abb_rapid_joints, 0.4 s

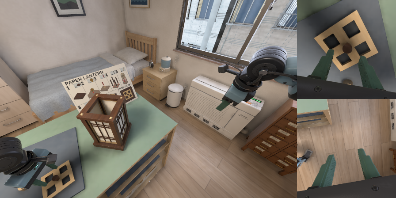R joints 129 64 -106 114 -91 81 4, 476 -328 284, 25 -1 -97, 69 -70 19, 44. L joints 114 89 -126 131 71 -69 130, 286 405 79, 1 0 -100, -100 8 0, 48. Torso joints 479. Base. Camera 147 -2 608, 75 -2 -66, -2 -100 0
T_ROB_R: MoveAbsJ [128.9,63.6,-105.6,113.5,-90.7,81.0,4.2], vmax, fine, tool0;
T_ROB_R: g_MoveTo 43.9;
T_ROB_L: MoveAbsJ [114.1,89.5,-125.7,130.7,70.7,-68.9,130.1], vmax, fine, tool0;
T_ROB_L: g_MoveTo 48.5;
Set_torso [478.7];
Set_base [0.0,0.0,0.0];

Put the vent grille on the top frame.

T_ROB_L: MoveAbsJ [110.6,86.4,-127.4,128.9,67.6,-64.4,132.4], vmax, fine, tool0;
Set_base [0.0,0.1,0.0];
